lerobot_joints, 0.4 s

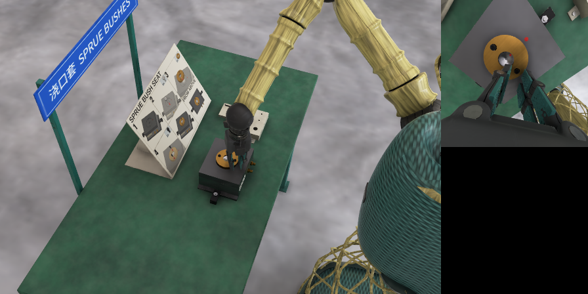R joints 128 27 39 119 110 49 132, 624 -100 114, 0 1 -100, -88 -47 0, 24. Torso joints 655. Camera 392 901 1477, 17 -60 -78, -95 -31 2
{"j1.pos": 127.6, "j2.pos": 27.1, "j3.pos": 38.9, "j4.pos": 119.4, "j5.pos": 109.9, "j6.pos": 49.0, "j7.pos": 131.7, "grip.pos": 21, "t1.pos": 654.7}

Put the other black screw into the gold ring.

{"j1.pos": 129.6, "j2.pos": 25.0, "j3.pos": 36.4, "j4.pos": 119.5, "j5.pos": 112.5, "j6.pos": 46.7, "j7.pos": 130.2, "grip.pos": 21, "t1.pos": 654.3}
